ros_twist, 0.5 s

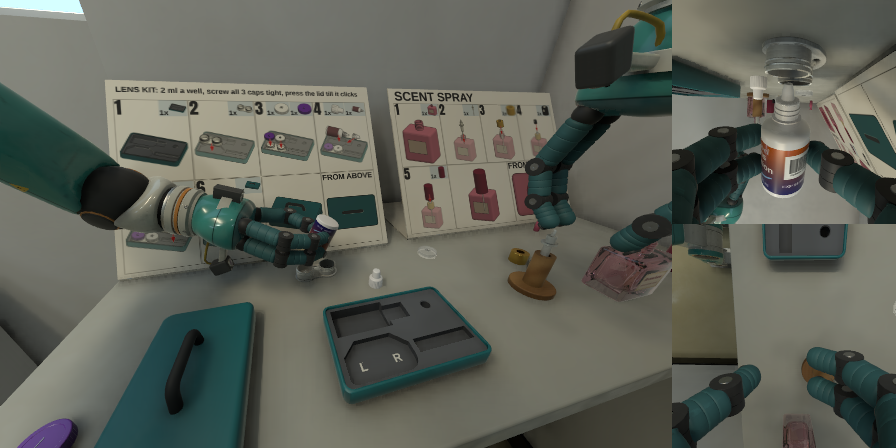R 313 -289 131, -1 0 -100, 100 6 -1, 32, tips 0 -25 145, 12 24 147, -12 24 147. L 464 -63 66, -13 -95 -27, 99 -14 0, 26, tips 0 22 145, 12 -21 146, -12 -21 146. Base. Head -14 26. Camera 194 -23 216, 87 -22 -44, -25 -97 0

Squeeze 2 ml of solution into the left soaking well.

right_twist: {linear: {x: 0.000, y: 0.000, z: 0.000}, angular: {x: 0.00, y: 0.00, z: 0.00}}
right_gripper: {position: 0.032}
right_thumb: {thumb_x: 0.000, thumb_y: 0.000, thumb_z: 0.000}
right_index: {index_x: 0.000, index_y: 0.000, index_z: 0.000}
right_middle: {middle_x: 0.000, middle_y: 0.000, middle_z: 0.000}
left_twist: {linear: {x: 0.000, y: 0.000, z: 0.000}, angular: {x: 0.00, y: 0.00, z: 0.00}}
left_gripper: {position: 0.011}
left_thumb: {thumb_x: 0.000, thumb_y: 0.000, thumb_z: 0.000}
left_index: {index_x: 0.000, index_y: 0.000, index_z: 0.000}
left_middle: {middle_x: 0.000, middle_y: 0.000, middle_z: 0.000}
cmd_vel: {linear: {x: 0.000, y: 0.000}, angular: {z: 0.000}}
head: {pan: 0.00, tilt: 0.00}
